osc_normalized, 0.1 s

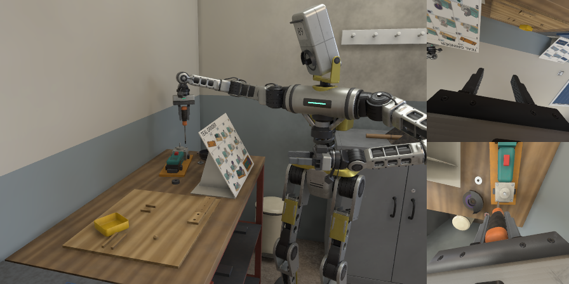R 178 -687 228, 0 2 -100, 75 -67 -1, 29. L 409 46 216, 50 -87 0, 87 50 0, 60. Base. Camera 1433 539 584, -74 -61 -27, -63 77 -1

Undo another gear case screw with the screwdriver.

[0.008, -0.008, -0.001, 0.001, -0.001, -0.352, 1.00, 0.000, 0.000, 0.000, 0.000, 0.000, 0.000, -0.09, 0.000, 0.000, 0.000]
